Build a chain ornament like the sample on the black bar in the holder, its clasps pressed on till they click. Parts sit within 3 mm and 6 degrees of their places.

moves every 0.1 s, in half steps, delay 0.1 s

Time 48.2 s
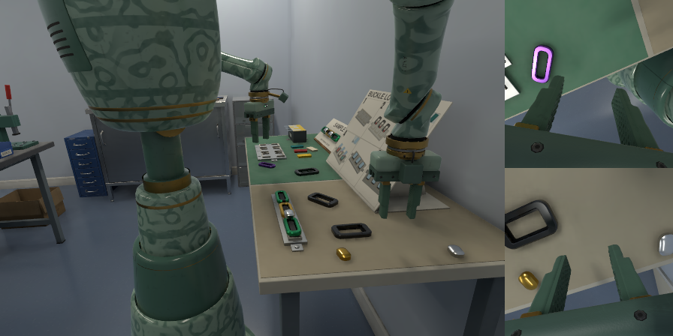C518 R565572376499600500599501488042e536458345 L500557491500600500441500419052e442479527

R586504460500506498500
R576510463500506500500
R552526476500506500500
R525536489500504498500
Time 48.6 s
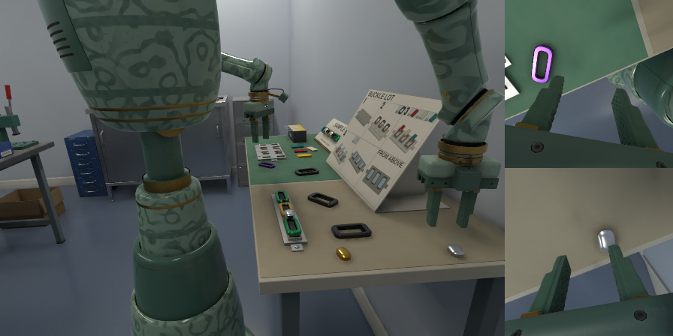C518 R584574368499600500598501483042e538465352 L500557491500600500441500419052e442479527

R508524497
R500508498
hold
hold
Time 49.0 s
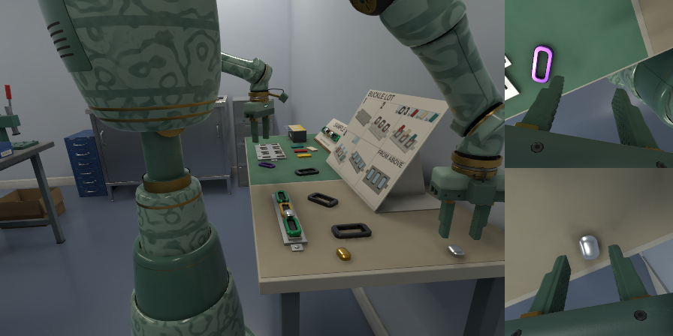C518 R587579366500600501598500481042e537472358 L500557491500600500441500419052e442479527

R500516500500500500492
R500530500
R500534500
R500528498
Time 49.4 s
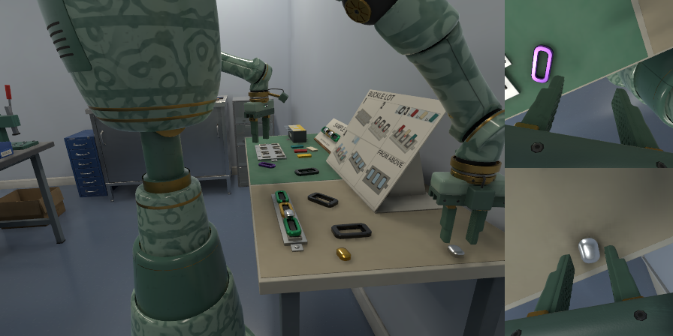C518 R587582366500600501598500481034e537475361 L500557491500600500441500419052e442479527

R500522500
R498514500
R498508500
hold
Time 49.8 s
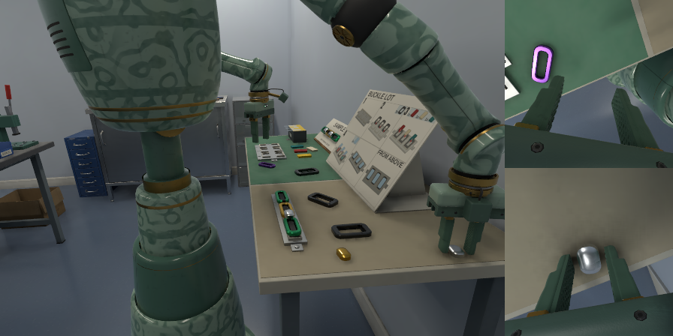C518 R587587366500600501598500481034e535482370 L500557491500600500441500419052e442479527

hold
R500498500498500500488
hold
hold
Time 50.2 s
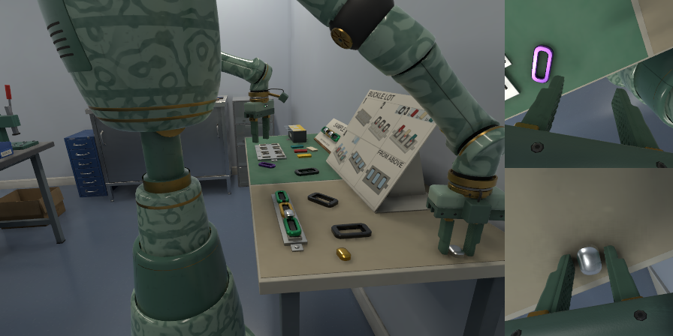C518 R587587366500600500598500481022e535482370 L500557491500600500441500419052e442479527

hold
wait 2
R500500500500500500490
hold
hold
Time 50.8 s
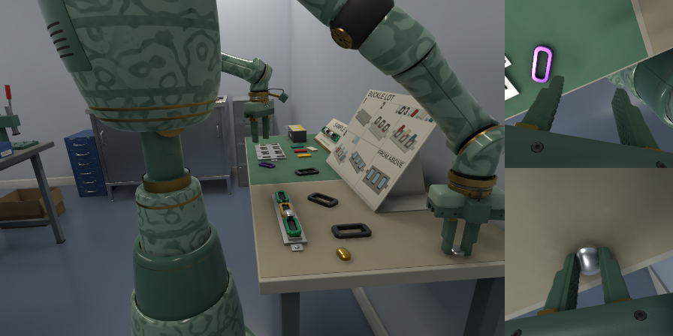C518 R587587366500600500598500481022e536482370 L500557491500600500441500419052e442479527

hold
R500484498
R500468500
R492446503502496500500e515430422
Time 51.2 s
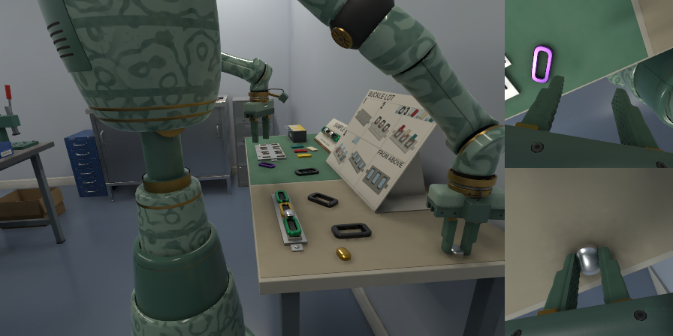C518 R588586366500600499598500481022e536480368 L500557491500600500441500419052e442479527

R481434512502494500500
R453444530500494502500
R427466551500494502500
R416484560500494502500
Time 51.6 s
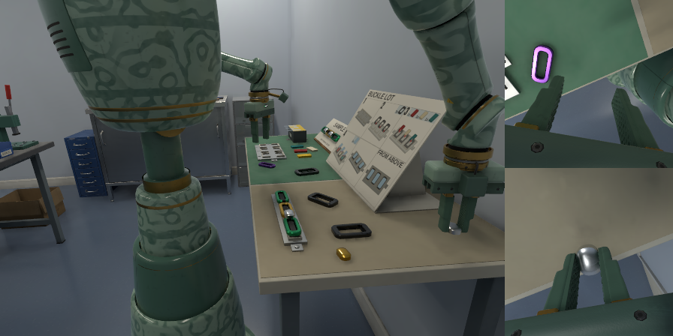C518 R583575369501600499599499484022e538465352 L500557491500600500441500419052e442479527

R413494562502494502500
R413500562502492502500
R413500562500492502500
R413500562500494502500
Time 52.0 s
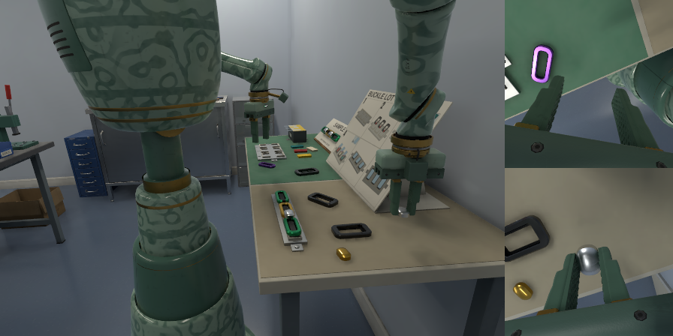C518 R565573382500600500599500489022e538460348 L500557491500600500441500419052e442479527

R413500562500494500500
R414500560500494500500
R413500562500494500500
R414500560500494500500
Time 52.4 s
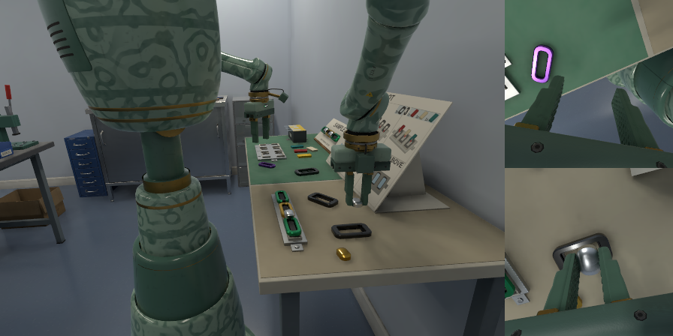C518 R546573395500600500600500494022e537463349 L500557491500600500441500419052e442479527

R413500562500492500500
R414500560500492502500
R415500562500494502500
R420504557500494500500
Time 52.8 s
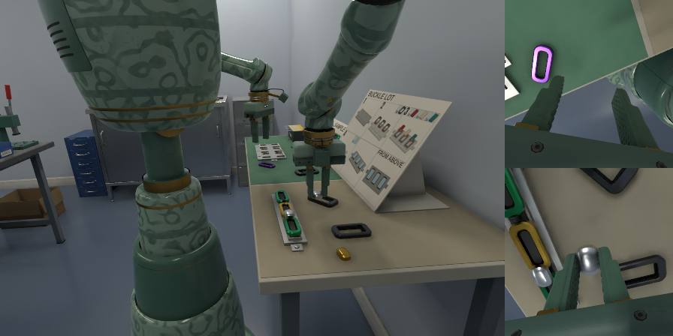C518 R527573408500600500600500499022e535471353 L500557491500600500441500419052e442479527

R427508551500494500500e488546540
R448520536
R470530522500496500500
R487522508
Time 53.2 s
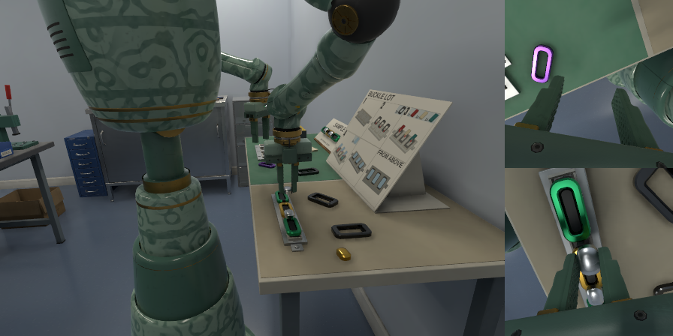C518 R512576419500600500600500503022e531482362 L500557491500600500441500419052e442479527

R496506500
hold
hold
hold
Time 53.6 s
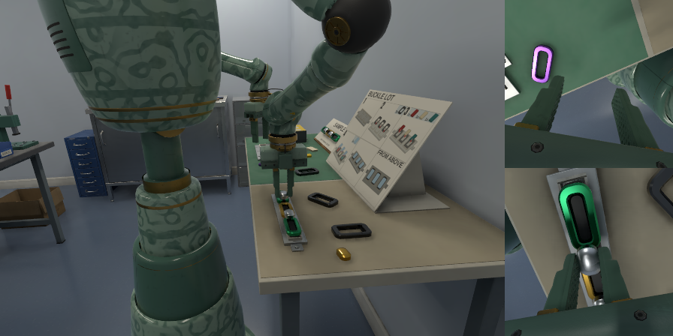C518 R511578420500600500600500504022e531483363 L500557491500600500441500419052e442479527

hold
R500504498
R500508498
R500508500
R500508500
R500508500
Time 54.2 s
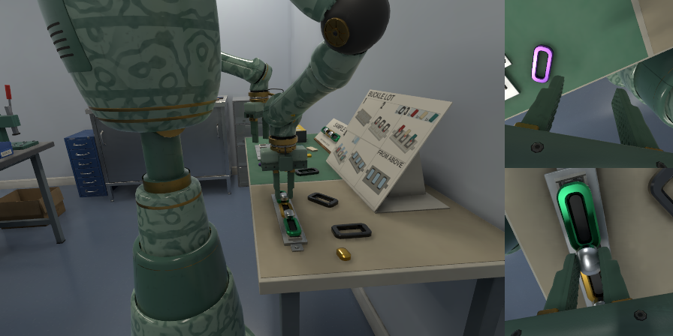C518 R511579419500600500600500504022e531484363 L500557491500600500441500419052e442479527

R498506500
R498506500
R500506500
R500504500
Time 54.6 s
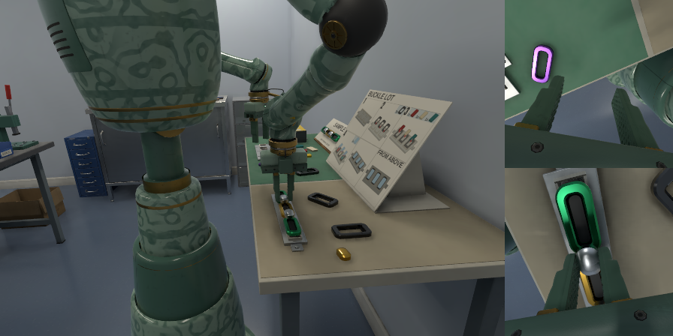C518 R511581419500600500600500504022e530484363 L500557491500600500441500419052e442479527

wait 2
R500508500
R500514500
R500520500
R500522500
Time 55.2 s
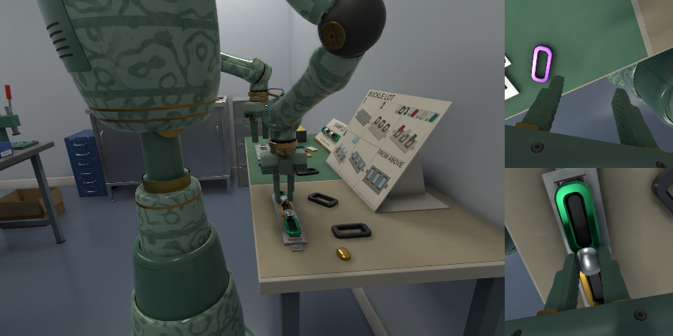C518 R511581419500600500600500504022e530484363 L500557491500600500441500419052e442479527

R500522500
hold
R500510500
R500502498
R500498500
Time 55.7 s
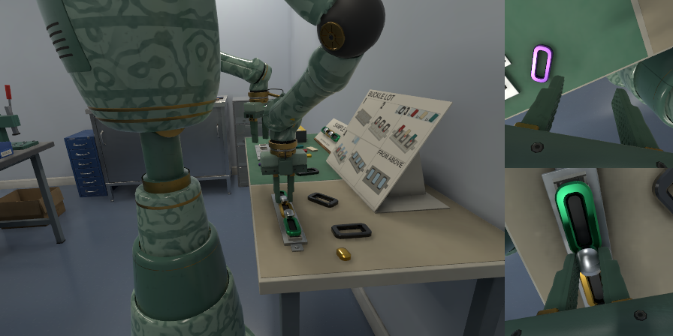C518 R511581420500600500600500504022e530485364 L500557491500600500441500419052e442479527

R500494500
R500492500
hold
hold
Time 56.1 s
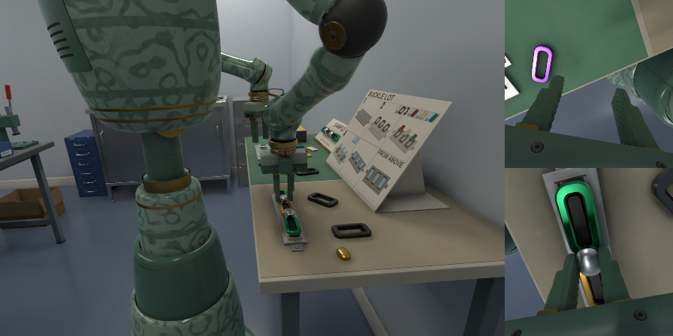C518 R511581419500600500600500504022e530484363 L500557491500600500441500419052e442479527

hold
R500504500
R498508500500500500520
R498506500
hold
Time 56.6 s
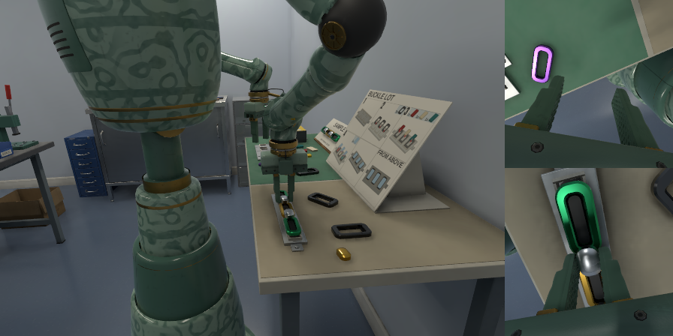C518 R511581419500600500600500504036e530485363 L500557491500600500441500419052e442479527

hold
R500498500
R500484500
R498468500
R490454503
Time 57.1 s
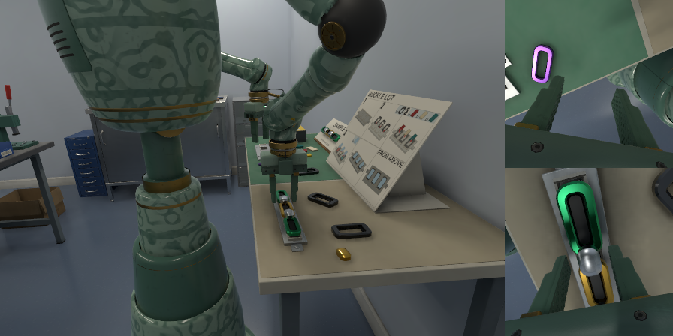C518 R511580420500600500600500504042e530484363 L500557491500600500441500419052e442479527

R481448508
R471440513
R465436514
R467436514
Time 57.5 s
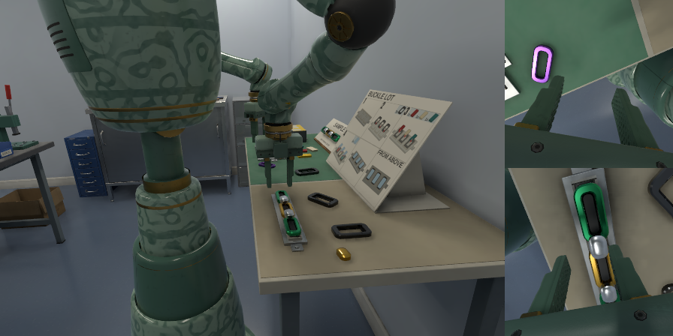C518 R507569421500600500600500504042e532482361 L500557491500600500441500419052e442479527

R469442514
R475454511
R481464510
R489480505
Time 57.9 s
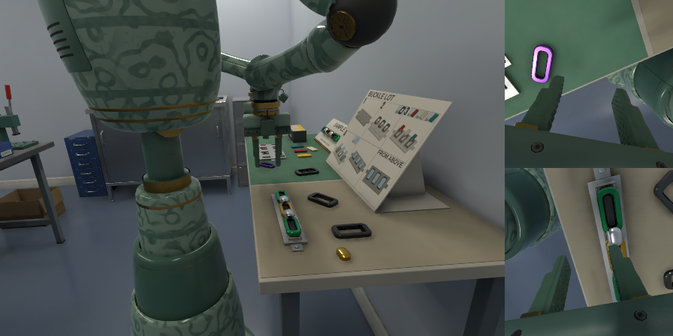C518 R501557424500600500600500504042e532481362 L500557491500600500441500419052e442479527

hold
R498500500
hold
hold
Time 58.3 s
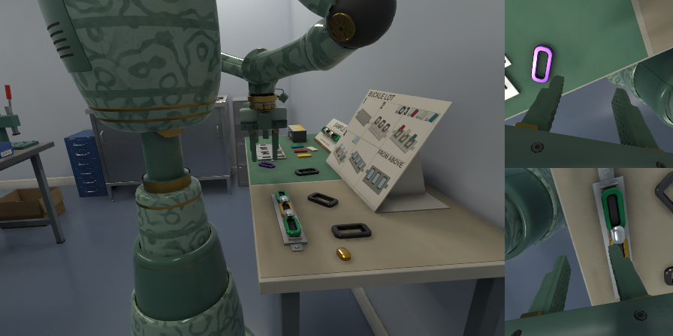C518 R499554424500600500600500504042e533481363 L500557491500600500441500419052e442479527

hold
hold
hold
hold
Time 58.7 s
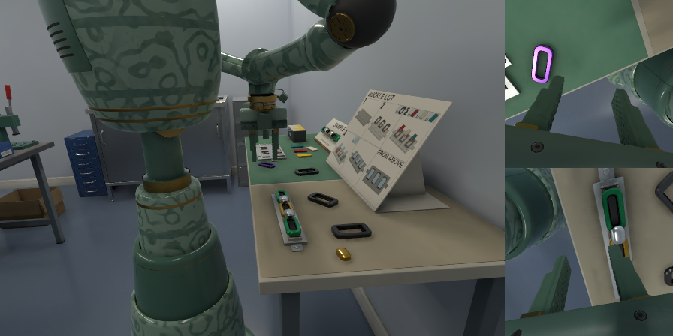C518 R499554425500600500600500504042e533481363 L500557491500600500441500419052e442479527

hold
hold
hold
hold
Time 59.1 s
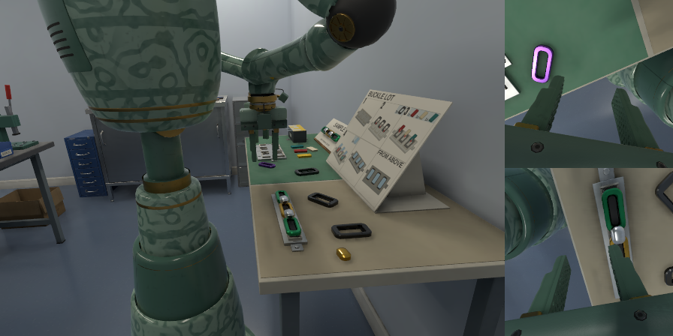C518 R499554425500600500600500504042e533481363 L500557491500600500441500419052e442479527

done
